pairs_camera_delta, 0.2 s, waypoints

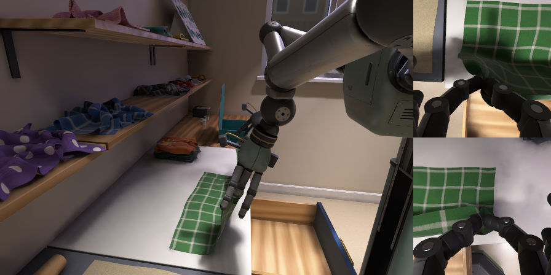R 144 16 992, -59 73 35, 16 -32 93, 0, tips 0 -9 145, 23 78 145, 0 8 147, -23 78 145. L 75 138 628, -36 86 35, 17 -31 93, 0, tips 0 10 145, 23 -78 145, 0 -6 148, -23 -77 145. Base. Camera 1268, 2 -95 -32

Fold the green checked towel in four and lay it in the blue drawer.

R: position x=-15 y=+7 z=+5 grip=+1 thumb thumb_x=+0 thumb_y=+33 thumb_z=-22 index index_x=+0 index_y=+0 index_z=+0 middle middle_x=+0 middle_y=-48 middle_z=-39 ring ring_x=+0 ring_y=+1 ring_z=+0 | L: position x=-14 y=+10 z=+6 thumb thumb_x=+0 thumb_y=-18 thumb_z=-9 index index_x=+0 index_y=+0 index_z=+0 middle middle_x=+0 middle_y=+29 middle_z=-17 ring ring_x=+0 ring_y=+0 ring_z=+0 | base forward=+0 left=+0 turn_left=+0.0
